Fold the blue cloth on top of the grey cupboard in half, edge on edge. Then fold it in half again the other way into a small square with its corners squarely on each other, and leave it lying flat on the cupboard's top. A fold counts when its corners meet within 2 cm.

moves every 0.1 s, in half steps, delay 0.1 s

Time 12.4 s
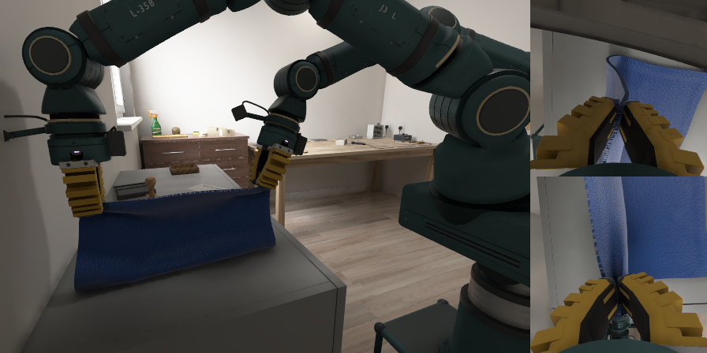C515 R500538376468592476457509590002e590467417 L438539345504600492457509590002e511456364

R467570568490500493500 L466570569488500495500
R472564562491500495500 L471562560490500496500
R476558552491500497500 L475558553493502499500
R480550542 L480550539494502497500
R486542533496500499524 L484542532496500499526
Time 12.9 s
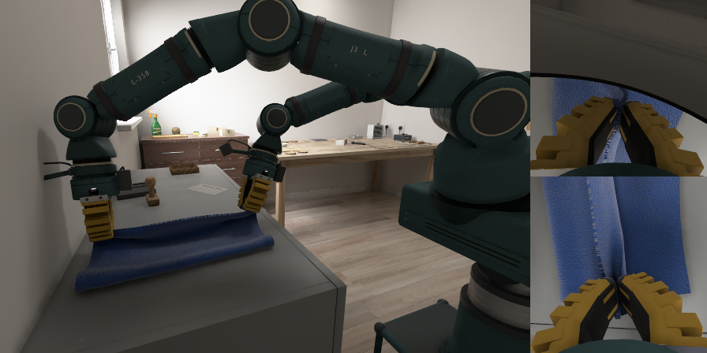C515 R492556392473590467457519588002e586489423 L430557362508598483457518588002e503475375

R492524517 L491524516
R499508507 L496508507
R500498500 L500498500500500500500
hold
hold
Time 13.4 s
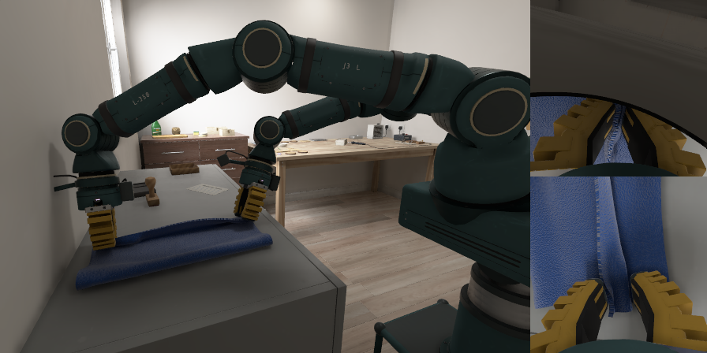C515 R490562397473590466457521588027e585496423 L427563366509598481457520588015e501483377

hold
hold
hold
hold
R491488519506500503500 L485478527510500504500
R483476536513500507500 L475456550519502509500
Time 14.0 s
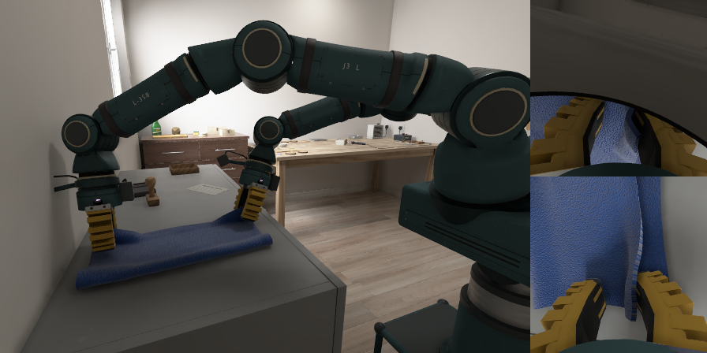C515 R490562397473590466457521588027e585496423 L427563366509598481457521588027e501483377

R480464542517500508500 L479438546522506512500
R484458535517500508500 L492430526520512508500
R489446523516500507500 L509424505517522505500
R492438514513500507500 L517428494513532504500
R495432512510500504500 L518454489506536503500
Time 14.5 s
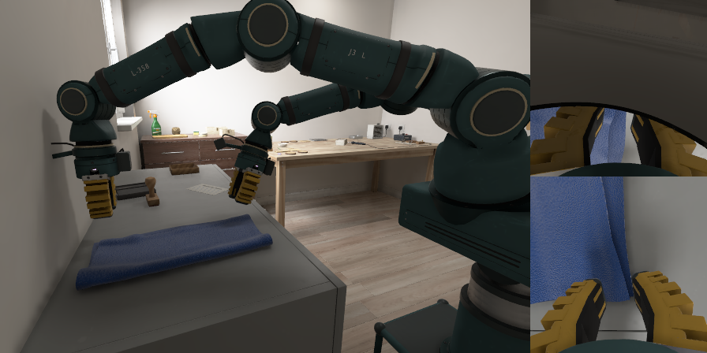C515 R486552405467592478456506590027e585491422 L424548374501600497465503594027e504472375

R496430510507500504508 L514482485501538501500
R499440513 L509502487500538500500
R502450518501500501518 L508504486500538500503
R512458525 L508502486499538499500
R520460532500500500515 L508504486499538499500
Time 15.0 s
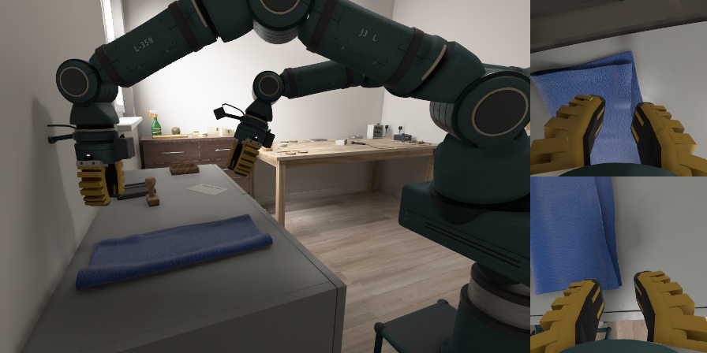C515 R486535409465592483456500590047e588480423 L428542370499600500501500600027e508463370

R528462543e526458549 L508506486500538500500
R536466547500500500509e530456556 L508506486500538500500
R543468554 L508506486500538500500
R549472556500500500509 L507506487500538500500
R555476565 L505506483500538500500
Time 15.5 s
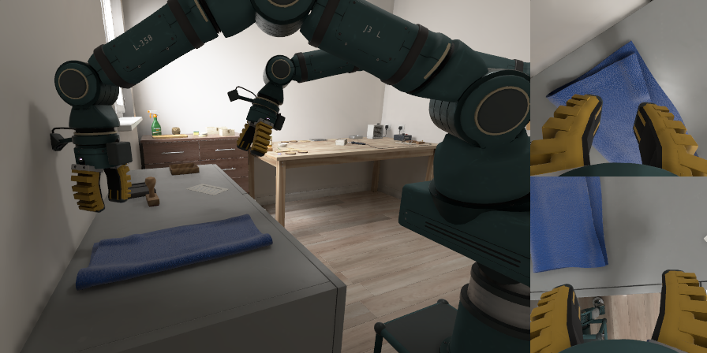C515 R493527419464592483456500590067e594470434 L430543367500600500532500595032e508462368

R561480570500500497510 L505506486500536500503
R568486577 L504510484500536500500
R568492577 L501512484500538500505
R546498551500500500500 L499514483500538500500
L497516483500538500500
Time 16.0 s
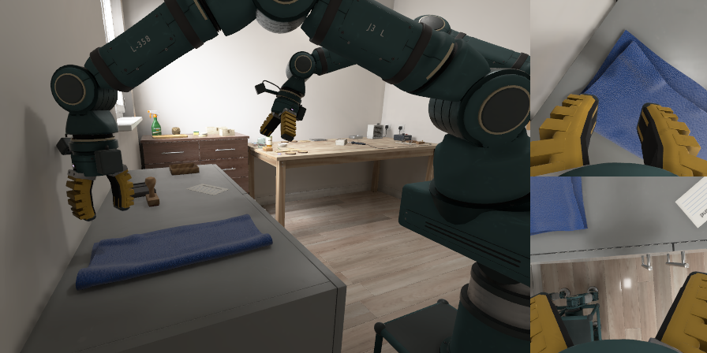C515 R510522438465592483457500590087e609458450 L431546363500600500563500578039e508462364

L494520480500538500500
L492520479500538500500
L494520483500536500500
L494520483500534500500
L494512489500522500500
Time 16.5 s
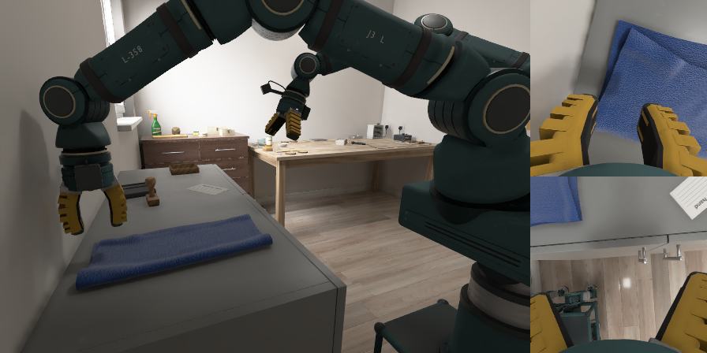C515 R512522440465592483457500590087e611457452 L430550358500600500585500552039e506466360

hold
hold
L501500501
L500508500
L500546500
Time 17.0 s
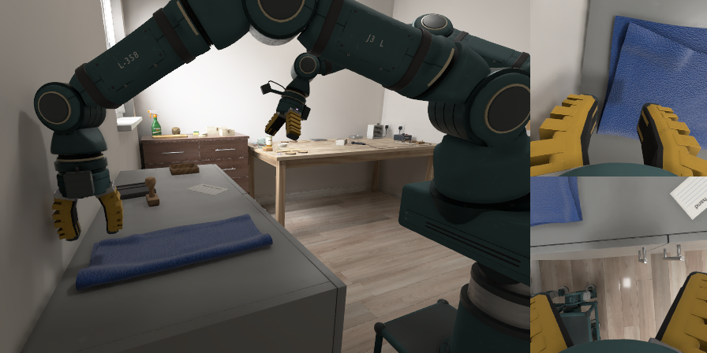C515 R512522440465592483456500590087e611457452 L429552357500600500590500544039e506468359

L500580500500502500500
L501582499
L499550499500500500493
L504520501
L509516503500500500484
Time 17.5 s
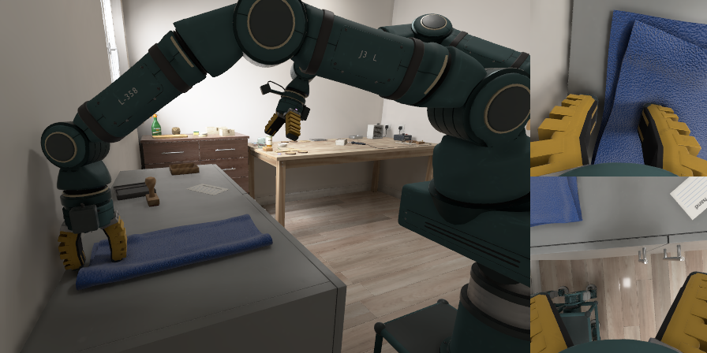C515 R512522440465592483456500590087e611457452 L429565357500600500590500543039e503476359

L509514503
L510514504499500501476
L510514504
R497500500 L510514504499500501492
L512514505500500500492
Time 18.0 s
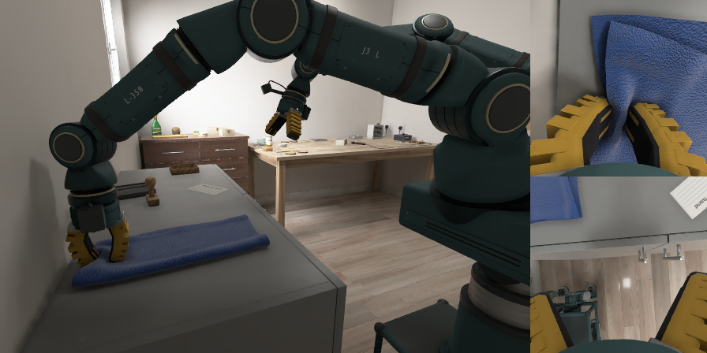C515 R512522440465592483456500590087e611457452 L431566358500600500590500543015e504474359

L513514504500500500495
L512514505499500499495
L510514504
hold
L504512501
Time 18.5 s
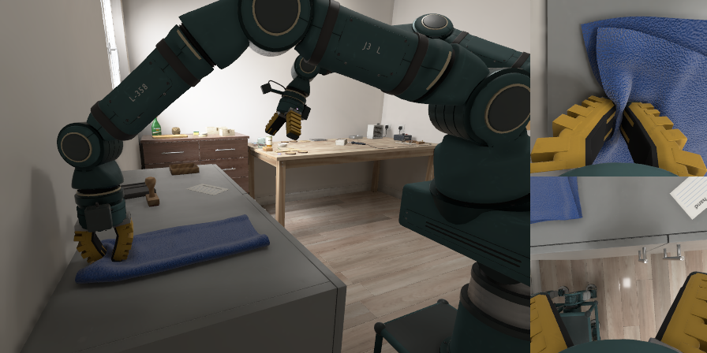C515 R512522440465592483456500590087e611457452 L433566359500600500590500543005e504471360

L504508501
L506498503500500500490
L513478507
R500500500 L524454512
L536434517499500501500
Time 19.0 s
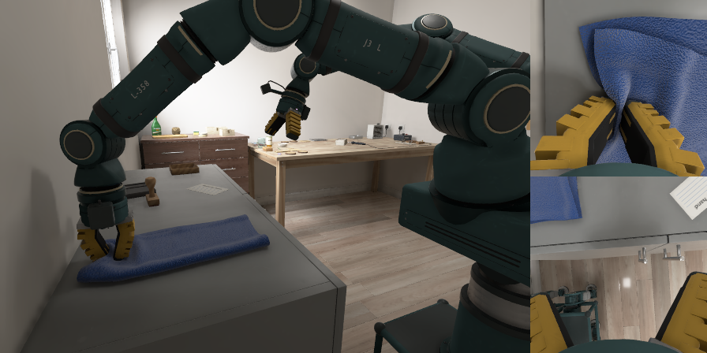C515 R511522440465592483456500590087e611458452 L434564359500600500590500543002e505469360

L546424521499500504500
L556424525497500506500
L565422530496500507500
L571428533495500509500
L573434533495500512500
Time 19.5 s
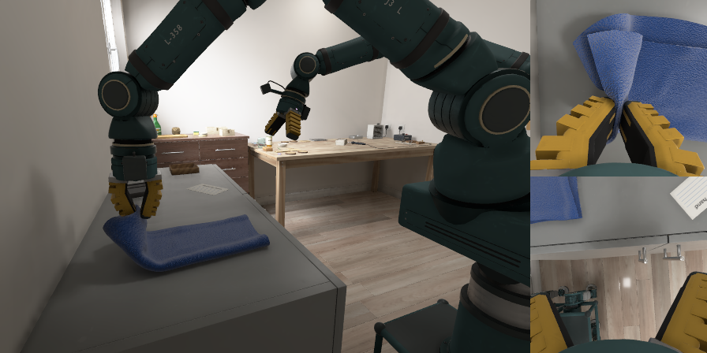C515 R512522440465592483456500590087e611457452 L449543366494600497590506543002e521442363

L578442537493500513500
L576450535492500514500
L549472524
hold
L499502499500500500500
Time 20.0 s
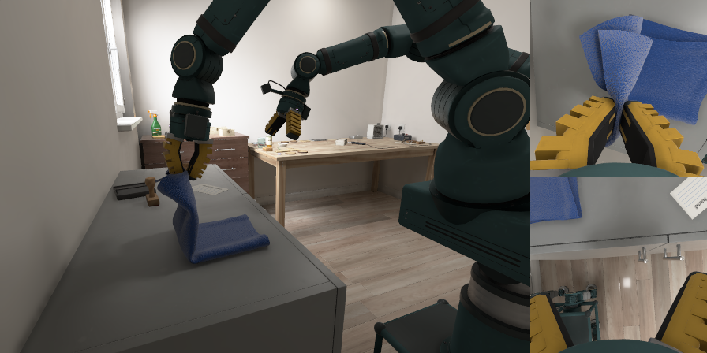C515 R512522440465592483456500590087e611457452 L466531374484598493589518542002e536428364

hold
hold
hold
hold
L497502500
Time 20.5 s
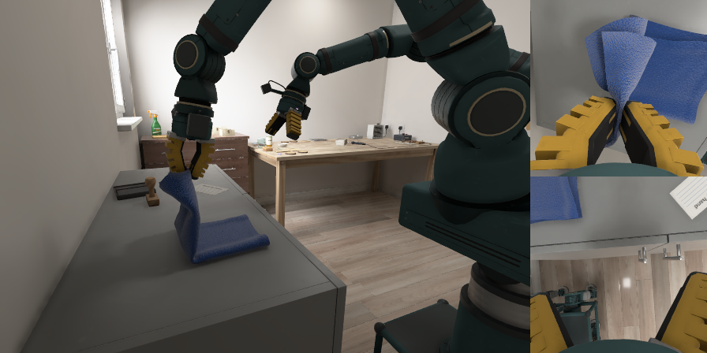C515 R512522440465592483456500590087e611457452 L465532374484598493589518543002e536428364

L497500500
hold
hold
hold
hold
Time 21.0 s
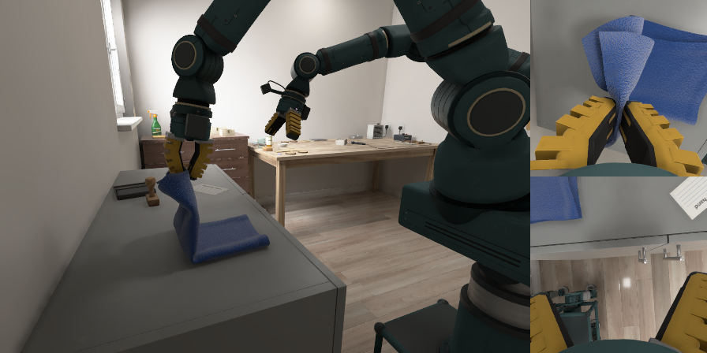C515 R512522440465592483456500590087e611457452 L465532374484598493589518543002e536429364

hold
hold
hold
hold
hold
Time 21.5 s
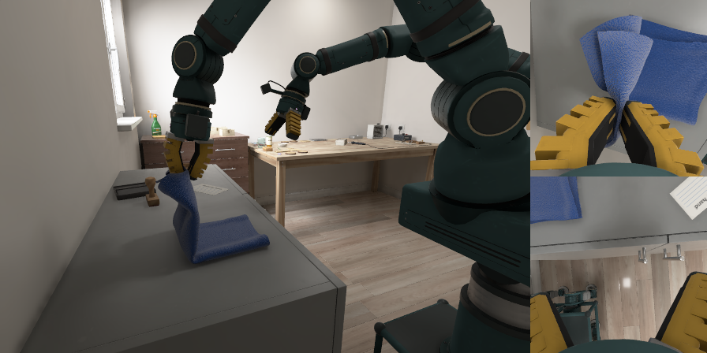C515 R512522440465592483456500590087e611457452 L465532374484598493589518543002e536429364

hold
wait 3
L519524512496500507500
L538546524492500514500
L548556531491500519500
L546554529491500519500
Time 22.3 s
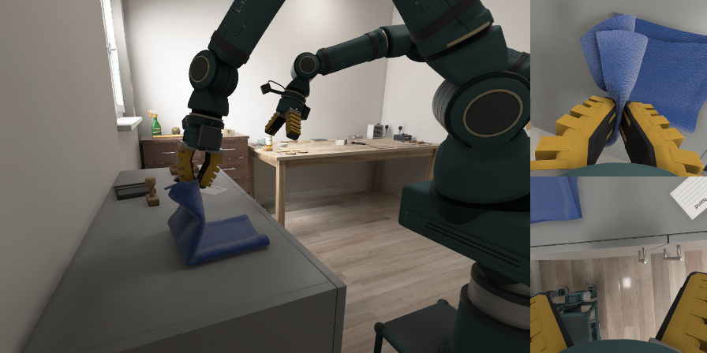C515 R512522440465592483456500590087e611457452 L470538377477597489587525542002e536428366

L545546525492500517500
L540540521492500517500
L539534520492500517500
L535532516492500514500e499510551
L532530513492500514500e491514533
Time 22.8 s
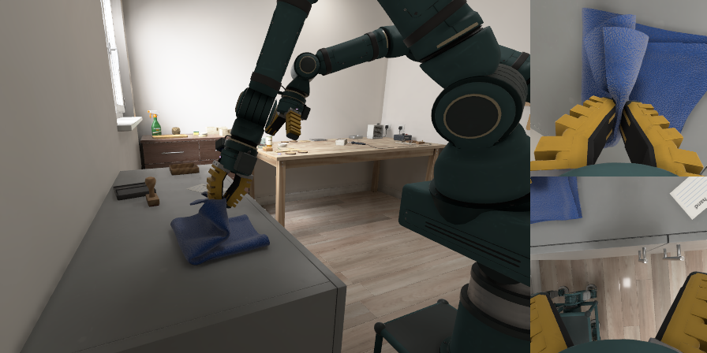C515 R512522440465592483456500590087e611457452 L481549383463591482582541539002e536429379

L527532512493500516500
L526540513492500520500
L522540512494500519536
L513524509496500513500
hold
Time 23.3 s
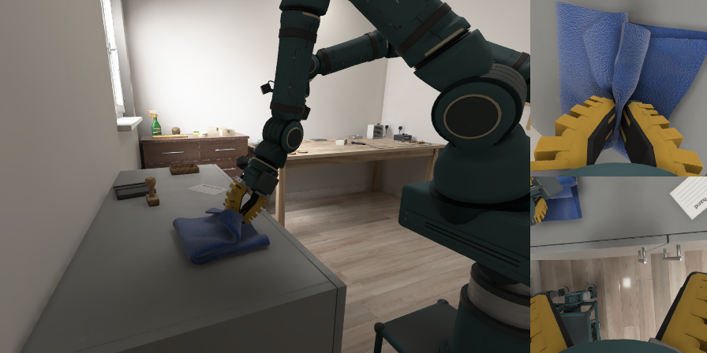C515 R512522440465592483456500590087e611457452 L488558386450583476575555536002e531435387

L500498500
hold
hold
hold
hold
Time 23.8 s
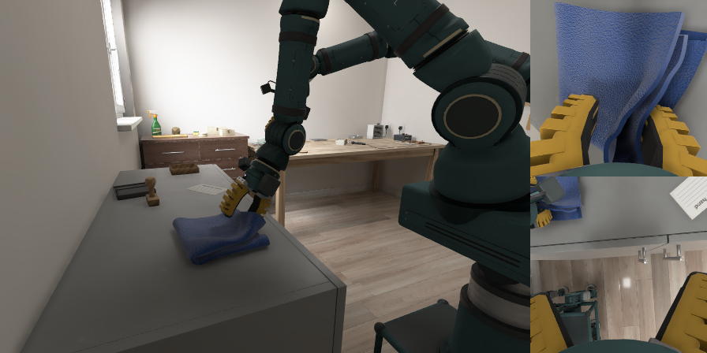C515 R512522440465592483456500590087e611457452 L488558386449583476575556535037e530436388

hold
hold
L501500501
hold
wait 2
L523482511504500490500
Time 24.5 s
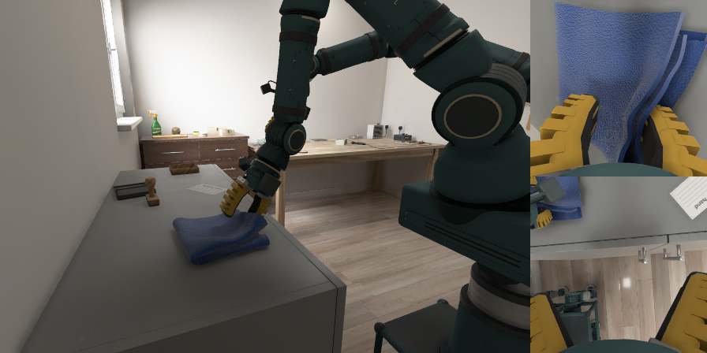C515 R512522440465592483456500590087e611457452 L488558386449583476575556535037e530436388

L546462521509500481500
L547448520511500477500
L534446513511500477500
L519450509511500477500
L510452507512500476500e533474432
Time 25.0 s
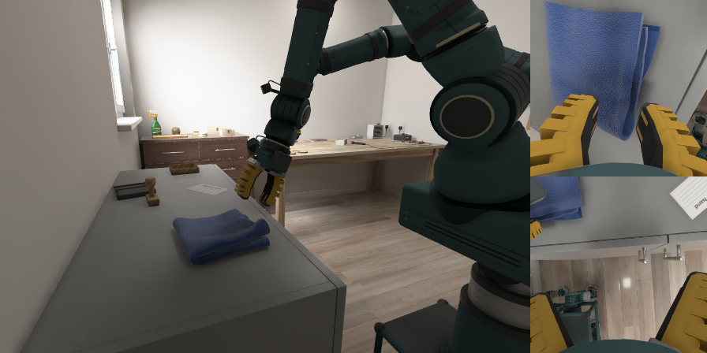C515 R512522440465592483456500590087e611458452 L497546390465592484583538540037e542424377

L507446504510500474503e529480428
L507436501512500473500
L518430501512500473516
L534424499513500474500
L546424491512500476524
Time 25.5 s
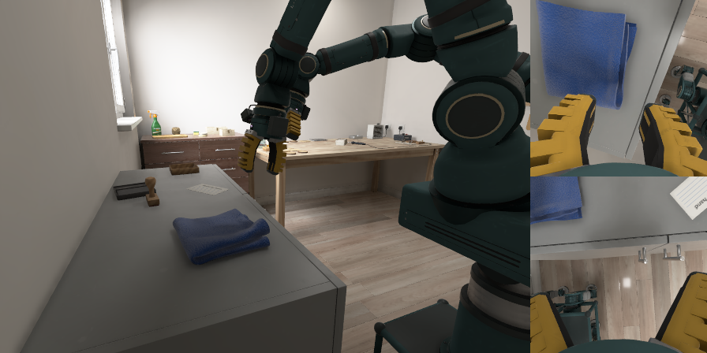C515 R512522440465592483456500590087e611457452 L500531391485599493589517543052e551420363

L557418485511500477500
L552434485508502480500
L531466490
hold
hold
